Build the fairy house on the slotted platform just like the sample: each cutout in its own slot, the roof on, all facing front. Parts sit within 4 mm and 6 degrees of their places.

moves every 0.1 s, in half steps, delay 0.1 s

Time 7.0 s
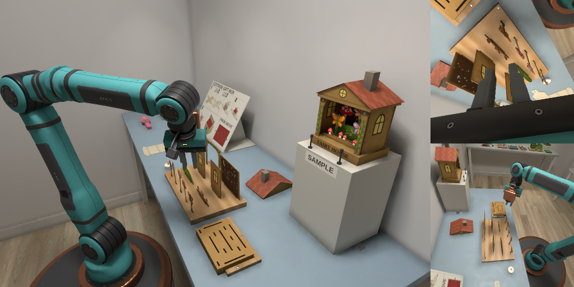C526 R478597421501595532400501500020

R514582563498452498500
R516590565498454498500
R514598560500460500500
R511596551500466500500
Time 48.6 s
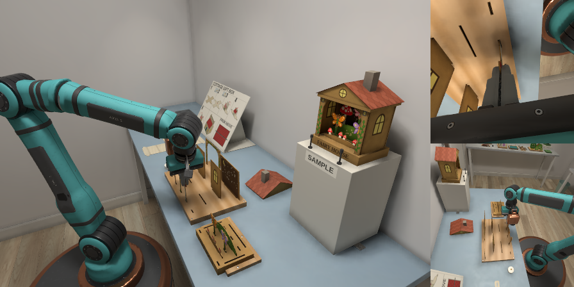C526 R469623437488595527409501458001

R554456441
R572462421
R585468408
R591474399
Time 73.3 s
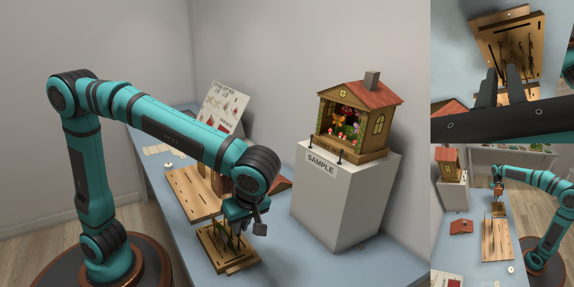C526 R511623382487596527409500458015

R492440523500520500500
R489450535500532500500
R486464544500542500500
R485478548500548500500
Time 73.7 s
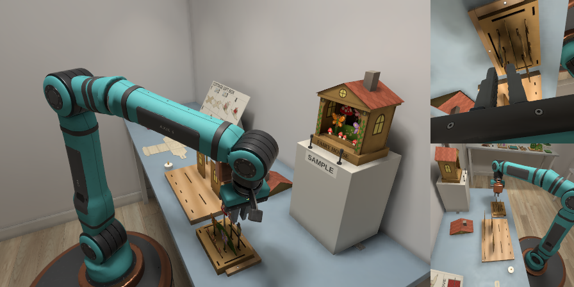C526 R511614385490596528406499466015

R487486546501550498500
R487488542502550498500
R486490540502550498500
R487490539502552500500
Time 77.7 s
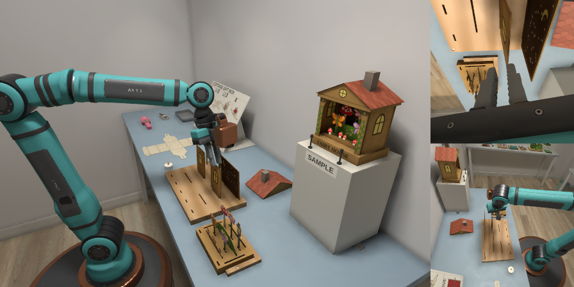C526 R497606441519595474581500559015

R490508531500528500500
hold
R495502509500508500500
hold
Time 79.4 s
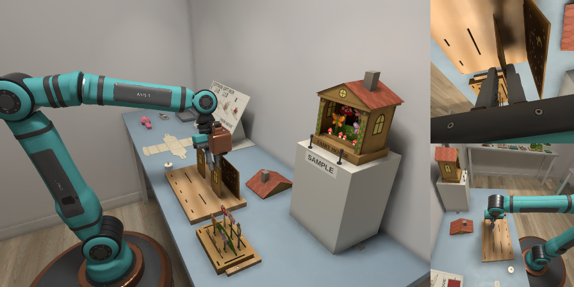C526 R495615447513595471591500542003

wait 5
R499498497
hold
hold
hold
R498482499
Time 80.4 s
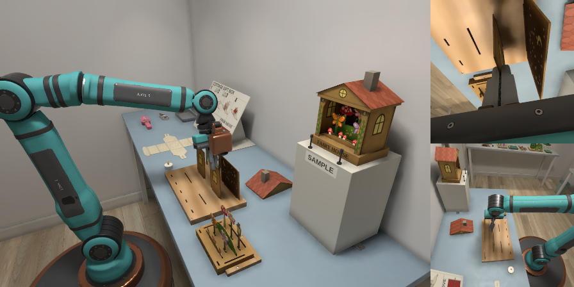C526 R495615447513595471591500542001

R499460497
R500434491500494500500
R503414479500488500500
R509402453500476500500
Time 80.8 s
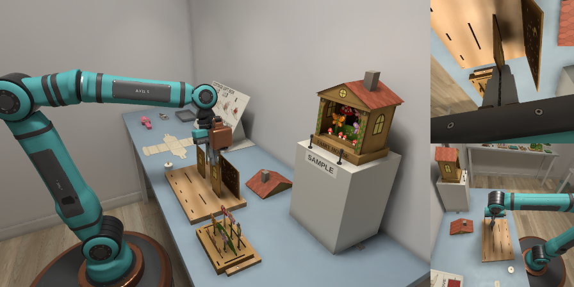C526 R495609446514595471590500543001

R513400428500466500500
R516414411500456500500
R517430405498452499500
R516448407498450499500
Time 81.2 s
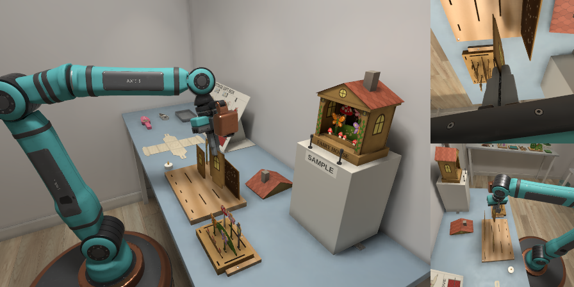C526 R498594435518595475580500560001

R514460412498448499500
R512468416500448497500
R513474420499448499500
R511478422499448498500
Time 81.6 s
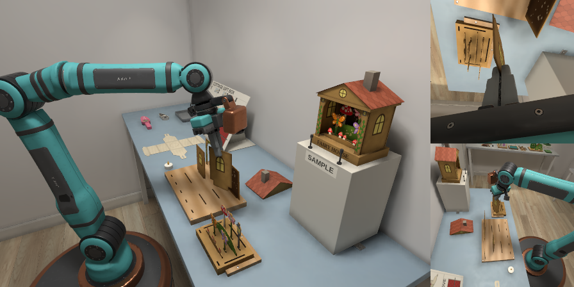C526 R501588421525595482560500580001

R511482424499448498500
R511484424499448498500
R510486426499448498500
R510488425500448500500
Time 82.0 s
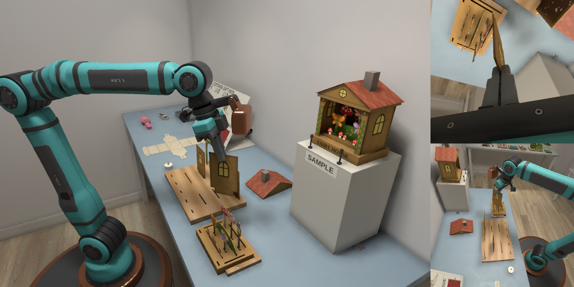C526 R503585409530595489534500594001

R511490423500448500500
R510490421500448500500
R511492421500448498500
R512494416500448498500
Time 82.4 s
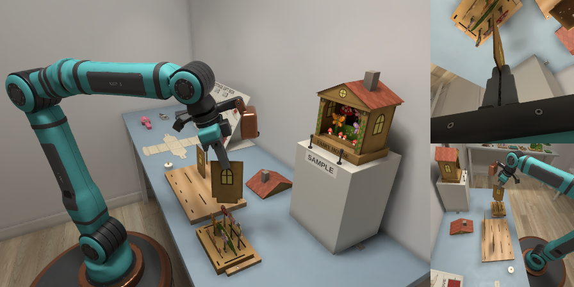C526 R505584396532595499506499600001

R512498414498448498500
R513506405498448500500
R515518401498450500500
R512550411500456500500
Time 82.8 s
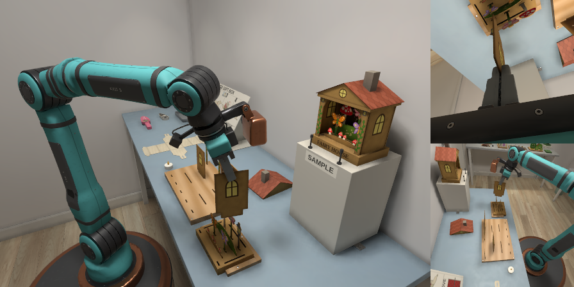C526 R507584384532595507480500598001

R510582428500464500500
R500606462
R494610493
R491594511500496500500
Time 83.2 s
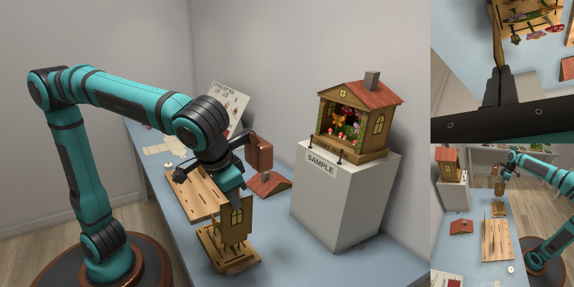C526 R509595372529595513459500591001

R492572514
R494542508
hold
hold
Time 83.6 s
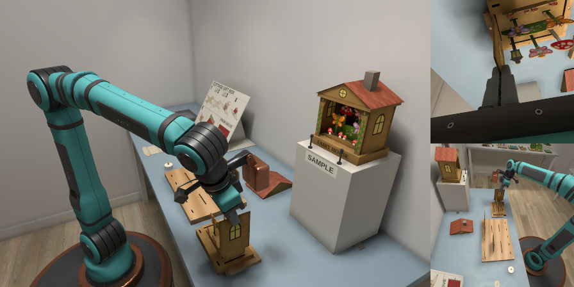C526 R508609373529595514458499591001

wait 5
R497498503
hold
hold
hold
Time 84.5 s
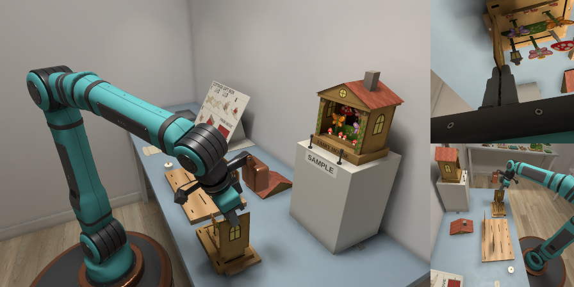C526 R508609373529595514458499591001

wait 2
R498500499
hold
R498504499
R496506500
R496510500
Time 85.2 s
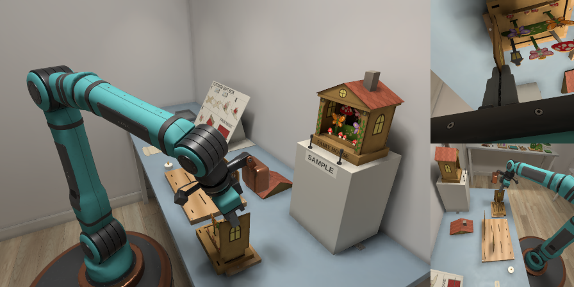C526 R508610373529595514458499591001

R497512501
R497516501
R497520501498500499500
R497520501
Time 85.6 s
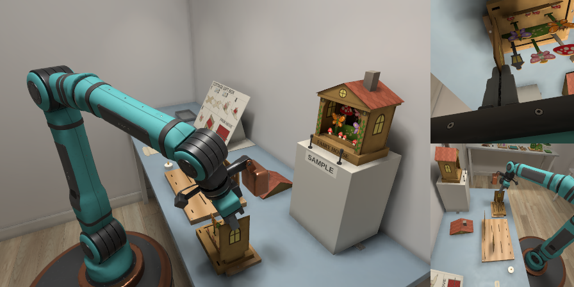C526 R508613373529595514458500591001

R496514503
hold
hold
hold
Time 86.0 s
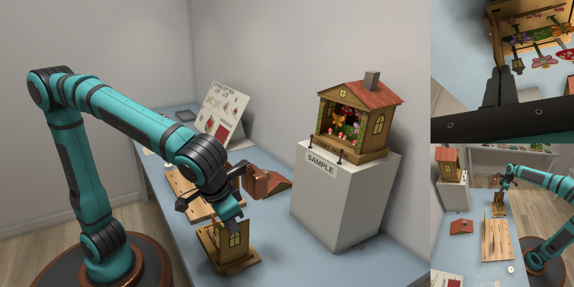C526 R508615373529595513458500591001

hold
R498498499500500500514
hold
hold
R497496501
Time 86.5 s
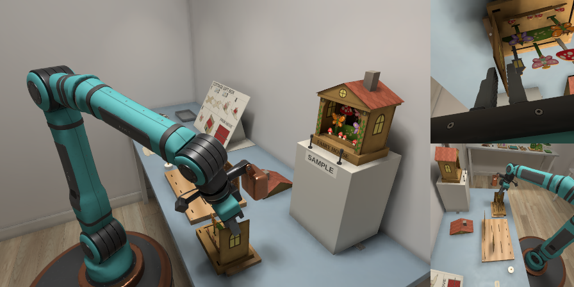C526 R508615373529595513458500591015

hold
hold
R497480501
R496462505500502500500
R489448528500508500500
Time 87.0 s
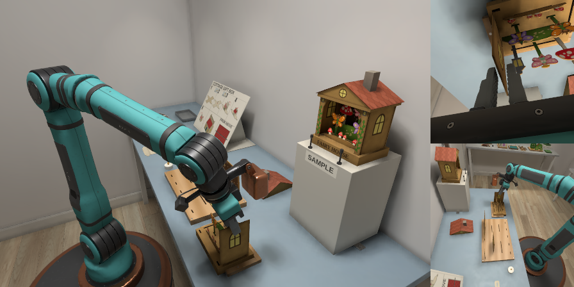C526 R508614373529595513458500591015

R483446556500516500500
R475458590500526500500
R468472612500536500500
R465484621500542500500
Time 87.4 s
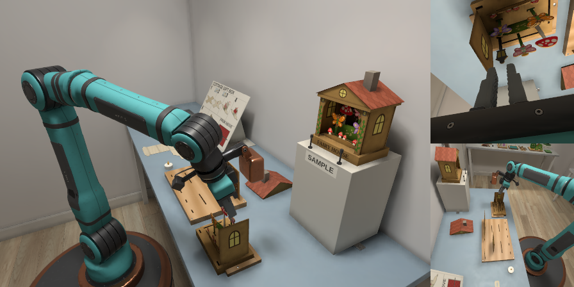C526 R506607380530595511465500594015

R465492621501546498500
R467494613500548498500
R470496608500550498500
R470496603502550500500
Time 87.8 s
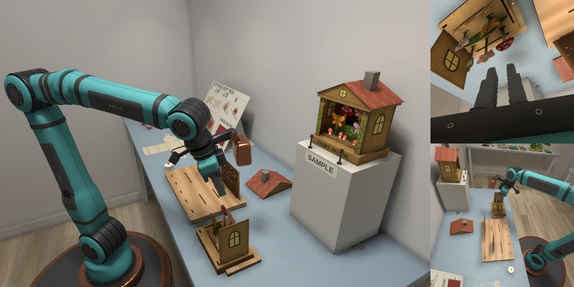C526 R500606402532595502492501600015

R472496599502550500500
R473498597502548500500
R473498595502548500500
R473498594500548500500
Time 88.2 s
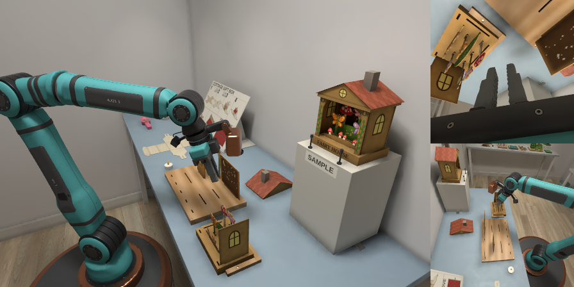C526 R496605418531595493520501598015

R473498593500550500500
R474496592502550499500
R474496594502550499500
R472496595502550499500
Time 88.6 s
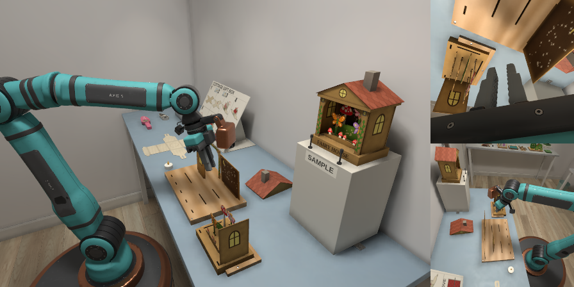C526 R492605433528595485546501589015

R472498598502550499500
R472498600502550499500
R471498605501548502500
R470498611501548502500
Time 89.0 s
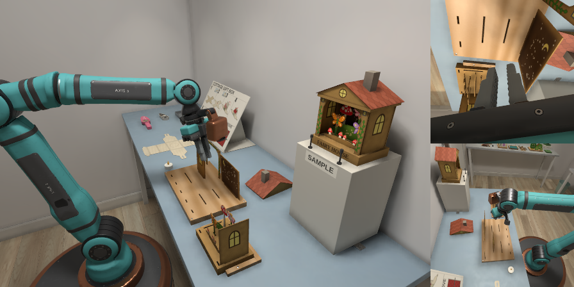C526 R488605449524595478568500573015

R468500617501548501500
R467504620502546501500
R467508616502540501500
R473512595502530501500
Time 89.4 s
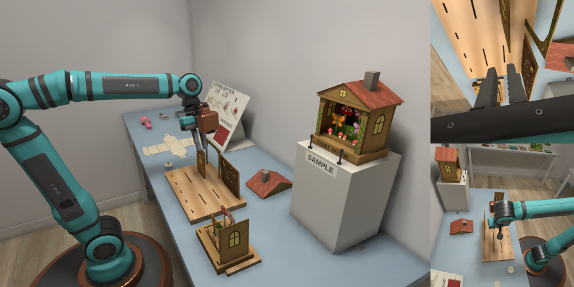C526 R483605468517595473585500553015

R480514570502520501500
R486512540502512501500
hold
hold
